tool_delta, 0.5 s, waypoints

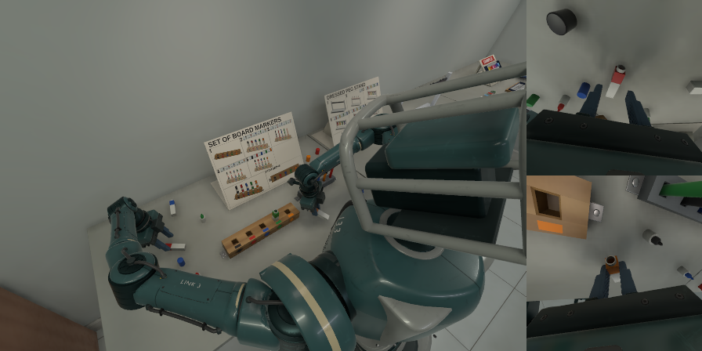R 207 751 558, 31 95 3, 45 -17 88, 18. L -340 758 426, 36 93 2, -7 0 100, 42. Base. Camera 811, 0 71 71, 100 0 0

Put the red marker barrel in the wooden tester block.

R533489445492574539495 L500500500499501501500 B500500500
